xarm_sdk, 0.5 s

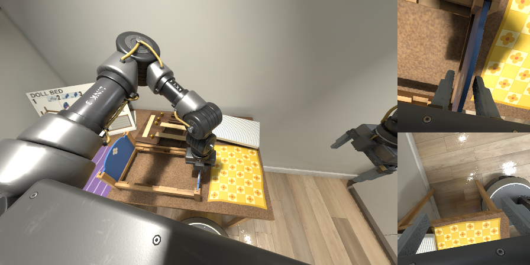R 449 -397 243, 0 0 -100, -98 -18 0, 110. L 366 77 99, 0 0 -100, 14 -99 0, 30. Base. Camera 124 20 638, 62 17 -77, 26 -97 0
right.set_servo_cartesian([449.4, -397.2, 242.7, 179.9, 0.1, -79.7])
right.set_gripper_position(850)
left.set_servo_cartesian([366.0, 76.8, 98.8, -179.9, 0.1, 8.1])
left.set_gripper_position(228)
base.move(0.0, 0.0, 0.0)

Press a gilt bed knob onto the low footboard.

right.set_servo_cartesian([449.5, -397.1, 242.7, 179.9, 0.1, -79.6])
left.set_servo_cartesian([368.8, 79.6, 151.5, -180.4, 0.1, 9.1])
base.move(-0.1, 0.0, 0.0)
